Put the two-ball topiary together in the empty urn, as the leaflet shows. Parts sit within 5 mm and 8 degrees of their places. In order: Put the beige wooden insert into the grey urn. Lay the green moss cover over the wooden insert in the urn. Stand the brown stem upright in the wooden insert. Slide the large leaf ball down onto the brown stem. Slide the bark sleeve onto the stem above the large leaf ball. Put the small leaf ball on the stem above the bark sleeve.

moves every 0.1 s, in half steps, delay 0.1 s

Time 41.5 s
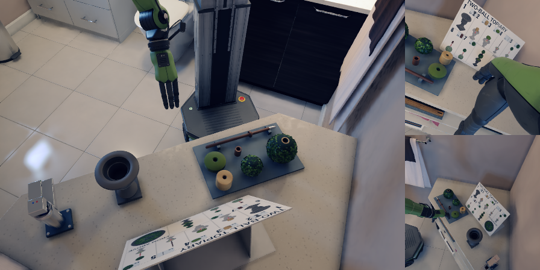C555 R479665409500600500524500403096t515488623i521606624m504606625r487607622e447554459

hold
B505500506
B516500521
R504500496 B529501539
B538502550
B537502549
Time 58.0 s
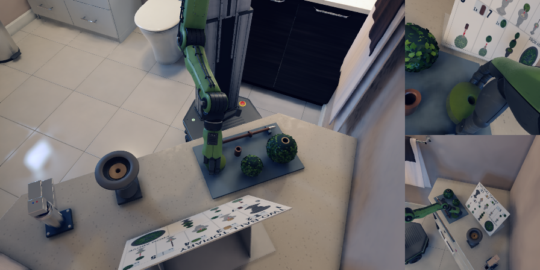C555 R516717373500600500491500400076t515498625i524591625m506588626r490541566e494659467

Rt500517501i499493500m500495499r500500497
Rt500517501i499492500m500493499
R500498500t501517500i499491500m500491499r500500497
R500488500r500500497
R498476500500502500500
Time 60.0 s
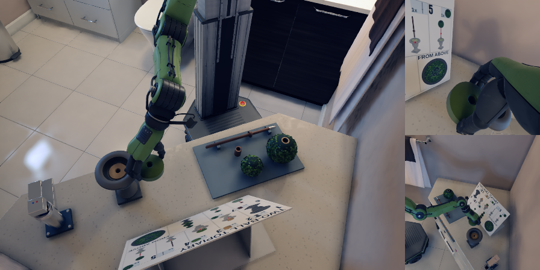C555 R463673344496600496430495429072t515501624i524589625m506588625r490542556e479633439

R397486512504536496500
R417498515504530496500
R437510516502522496500
R463518512
R482518507500504500500
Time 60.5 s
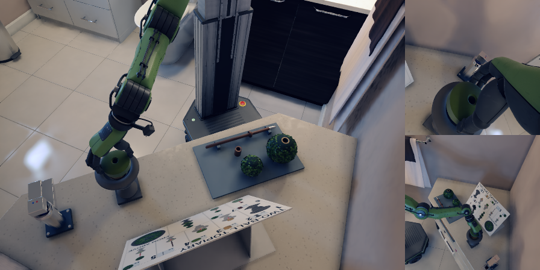C555 R441672347500600500413500451072t515501624i524589625m506588625r490542556e474623434

R496512504
R500504502
hold
hold
R500510500500498500500
R500520500500496502500
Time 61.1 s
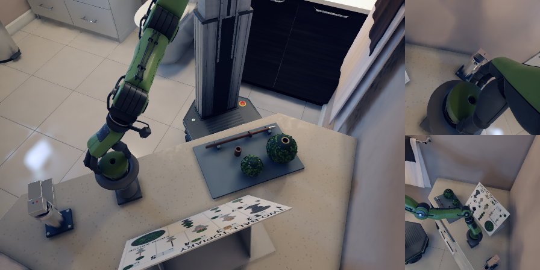C555 R439674347500600500413500451072t515501624i524589625m506588625r490542556e473622434

R500524500500494502500
R500522500
R500512500500498500500
hold
hold
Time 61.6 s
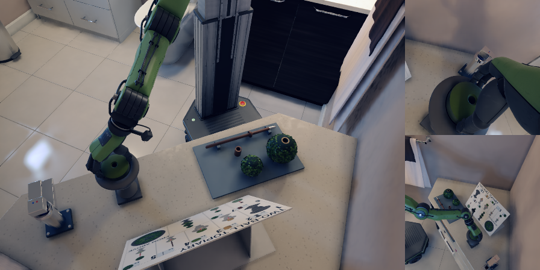C555 R439679348500600500414499448072t515501624i524589625m506588625r490542556e474624434

Rt500508501i500496500m500496500
Rt500501500i500500501m500500501
Rt500499500i500502500m500502500
Rt500498500i500503500m500503500
Rt500498500m500503499
Rt500498500i500502500
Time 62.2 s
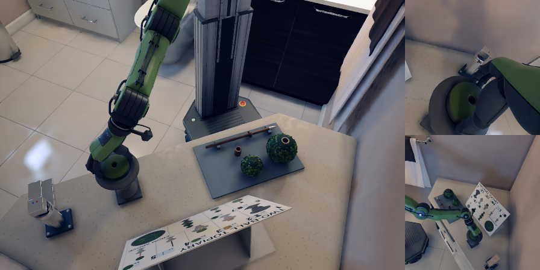C555 R439679348500600500414499448077t515499624i524592625m506590625r490542556e474623434

Rt500501500i500503500m500503500r500499502
Ri500502500r500499505
Rr500498506
Rm500501500r500498506
Rr500499505
R502494500r500500504
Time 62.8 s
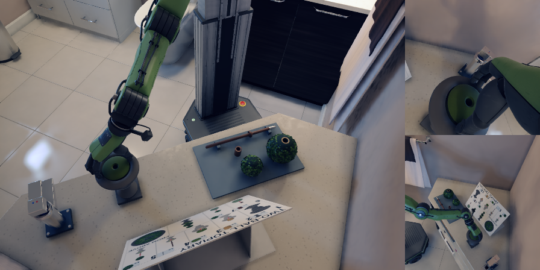C555 R439679348500600500414499448080t515499624i524594625m506594625r490540562e474623434

R502482500500504500500
R508470498498502502500t500509500i500492500m500491500
R524464495498494504500t500512500i500488500m500488500r500500501
R546472493498480508500t500512500i500488500m500488500
R573490490495468510500t500511500i500488500m500488500
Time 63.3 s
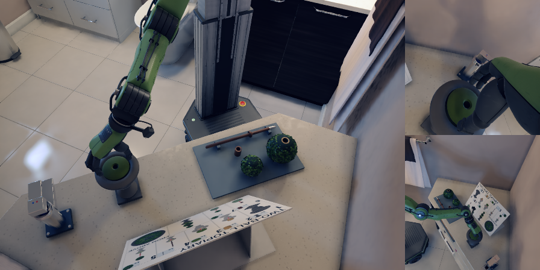C555 R442673347497600498416497446062t515508624i524585625m506585625r490540566e473626436

R595508491495456512500t500511500i500488500m500488500
R610520498493448512500t500510500i500488500m500488500
R620528507493446510500t500509500m500493500
R625534517494448508500t500508500i500494500m500495500
R625536525492450506500t500503500m500497500
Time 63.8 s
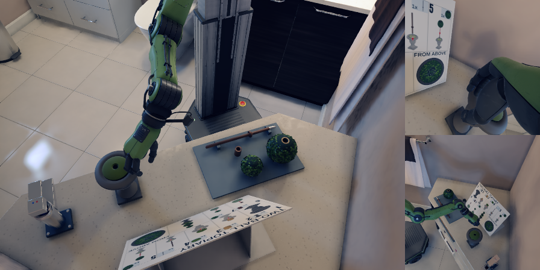C555 R465676346490599491442487420034t515521624i524570626m506570625r490540566e475637444

R622538531492454502500t500504500
R620540539494458500500t500503499i499497499m500498499r500500499
R618542547494460498500t500502500i500499500m500499500r499500500
R615540557494462498500r499500500
R610538566494464496500i500501500r500500501
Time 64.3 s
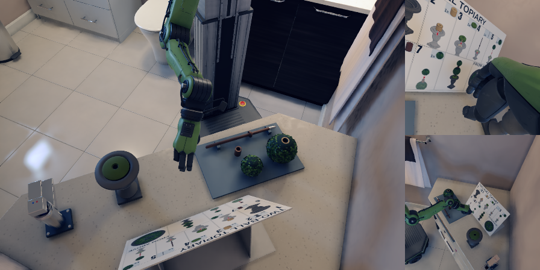C555 R496685355493598481479480404023t515528624i523565625m506566625r490540566e481650458

R604534574494466496500r501500500
R597534582492466496500
R591532591492468496500
R584532599490468495500
R572530600488470497500
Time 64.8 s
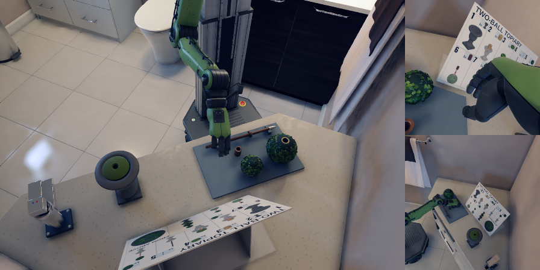C555 R523694374503597474509474404024t515527624i524566625m506566625r490540566e487660477

R561528596488474497500
R549528585490480497500
R536532568492484498500
R523532547496490500500
R513530525
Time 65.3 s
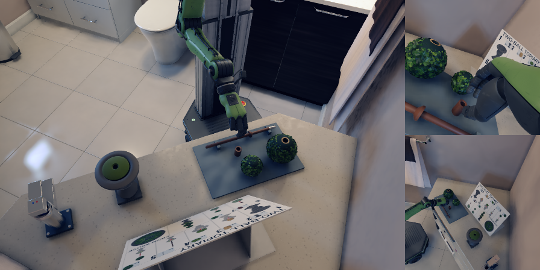C555 R537701396511593466529464411024t515527624i523566625m506566625r490540566e491664500

R507522510500498500500
hold
hold
hold
R500512500
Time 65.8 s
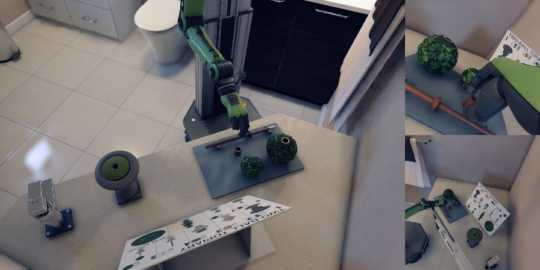C555 R539705400512593466531464412024t515527624i523566625m506566625r490540566e493664503

R500524500502500500500t500503500i500497500m500497500
R500540500t500505499i500499500m500498499
R502546498502500500500t500503500i500498500m500497500
R500542500t500504500i500496500m500495500
R500530500502500502500m500496500
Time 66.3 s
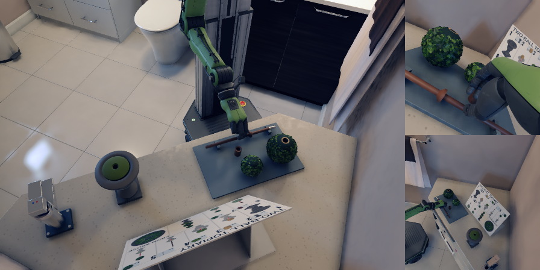C555 R539714400512594467531465412018t515531624i524564625m506563625r490540566e495665502

R500516500t500504500i500496500m500495500
Rt500504500i500496500m500495500
Rt500504500i500496500
Rt500499500i500496500m500501500
Rt500502499i500499500m500499499
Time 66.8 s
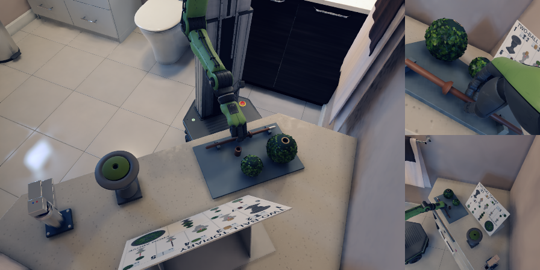C555 R539717400511594468531466411010t515534625i524559625m506558626r490540566e495665502

Rt500509497i499497499m500495498r500500499
Rt501518494i499494497m500491496r500500497
Rt502522492i498491496m499490495
R500498500r500500497
R500488500t502520493m499490496r500500497
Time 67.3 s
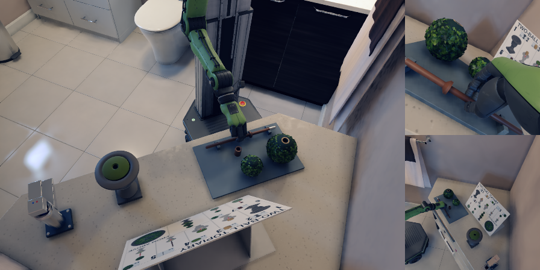C555 R539717400511594468531466411007t515536624i524558625m506557625r490540564e495665502

R498474500498500500500
R494458496494500500500r500500497
R487446489490498503500
R470440470479492511500t502519493m500490495r500501497
R451442449469486518500
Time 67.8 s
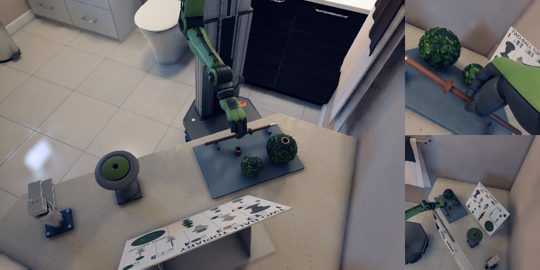C555 R537707398510592463533462414007t515536624i523558625m506557626r490540559e490664501

R436442432461482524500
R426442424458482528500r499501498
R424440422458482530500
R424436422460482530500
R424434422462484530500r500501499
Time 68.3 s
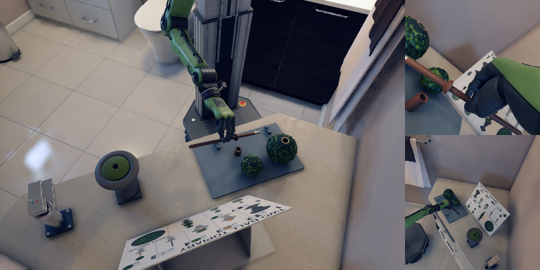C555 R521693381500577436554447435007t515536624i523558625m507557625r490542556e475659492

R424432424464486532500
R422432429466486532500
R422430433468488532500
R419428437468490532500
R419424439470490532500
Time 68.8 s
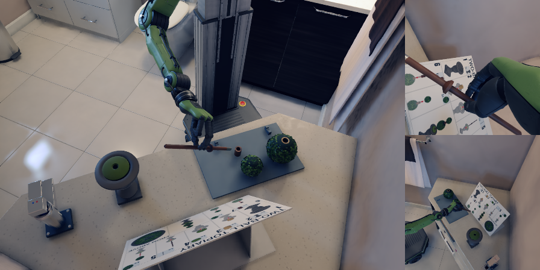C555 R500674361491552415576449461007t515536624i523558625m507557625r490543555e458646478

R419420443470492530500
R419420449472492530500
R414418455472492530500
R408422463474492533500
R399430476476492533500
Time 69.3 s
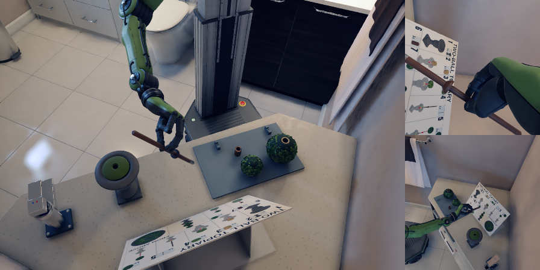C555 R478652347488525404592465480007t515536624i523558625m507557625r490543555e447631468

R393440488478492533500
R394452504480490531500
R401470514486490527500
R417480519491492524500
R435490520493494520500
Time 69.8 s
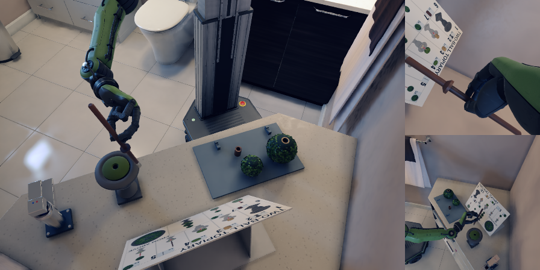C555 R451637346493504400599490493007t515536624i523558625m507557625r490543555e439615464

R457502516495498512500
R475510509498502506500
R490510503i499492497m499489494
hold
hold
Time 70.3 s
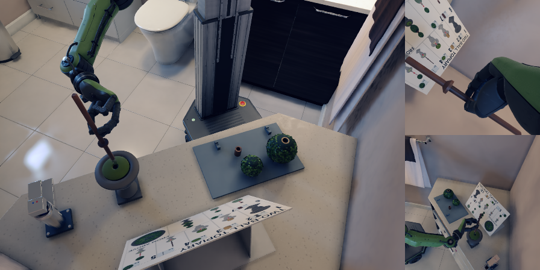C555 R440637349495500400600500495007t516536624i523558625m507557625r490543555e438612464

hold
R504502502500500504500
R506508504498500508500
R502516504498502508500
R500526502498504504500
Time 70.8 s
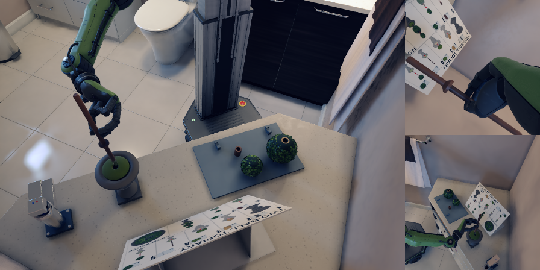C555 R440638349495499400600502495007t516536624i523558625m507557625r490543555e437612464

R500534502500508502500
R502536500500508500500
R502532500500508500500
R502530500500508500500
R502532500500508500500
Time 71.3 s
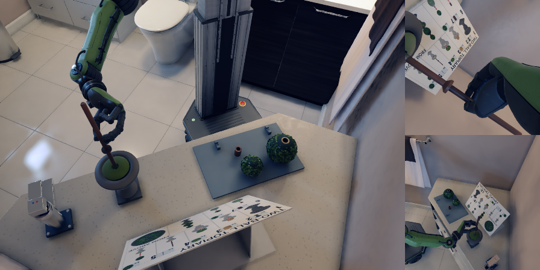C555 R440646350489498401599504489007t516536624i523558625m507557625r490543555e440618465

R502534500500508500500
R502542500500510500500
R504548498500512500500
R504544498500512500500
R502530498500508500500
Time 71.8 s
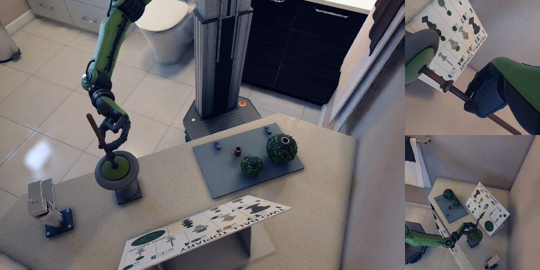C555 R441657350479498402598504479007t516536624i523558625m507557625r490543555e445626466

R500516500
hold
hold
R500502500
Rt501519493i499493498m499492496
Rt500510497i501505500m499495497r500500501
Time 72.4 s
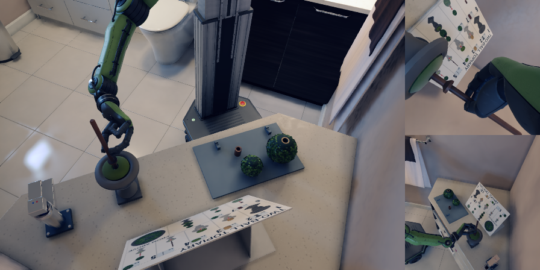C555 R441660350477498403597504477007t516536624i523558625m507557625r490543555e446628466

Rt500483503i504532500m500517501r500497512
Rt500452498i500557492m501547498r499511544
Rt502437489i500559486m500563489r497556557
Rt498446483i497541483m497553484r497590535
Rt497470484i496519488r499578507
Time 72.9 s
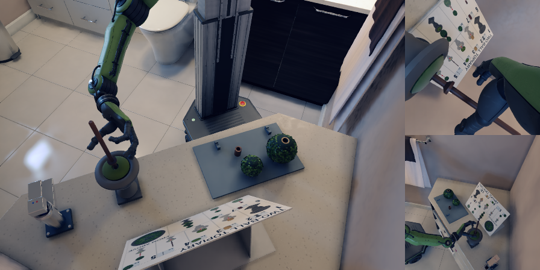C555 R440660350477498403597504477096t517486621i525616617m508609621r488568611e446628466

Rt499486489i496509493
Rt501495495m499506496r501512493
Rt501497497
R500500502500498500500
R501498510500494500500
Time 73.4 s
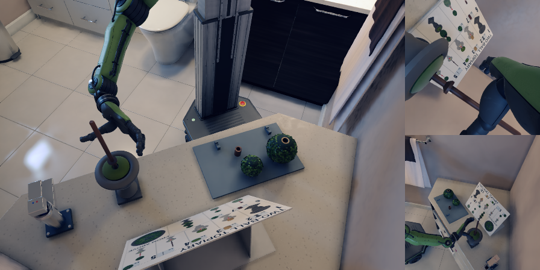C555 R441660350477498403597504477096t515464607i521630607m504630609r488630604e446628466

R505500520502488500500t500504504i500494505m500494505r500495505
R512502531502482496500t500509508i500493506r500494506
R530510530505482490500t500505504i500497502m500498501r500494505
R561520514511490479500t500501501i500496503m500496503r500497503
R592524495520498469500t500501501i500495504m500495504r500495504
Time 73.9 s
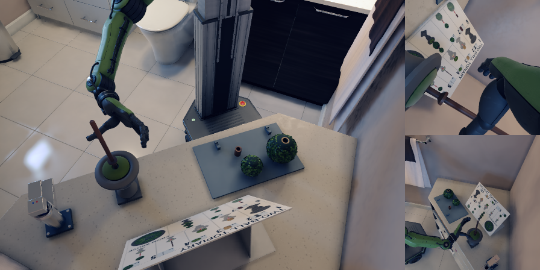C555 R445662355488501401599499488096t515470612i521624611m504626612r488624610e444626468

R613526488526506459500i500496504m500496504
R619526491529510456500t500503502i500496503m500496503
R616526497529514454500t500503502
R612526500529516452500t500503502
R606524504529516452500i500496502m500498501
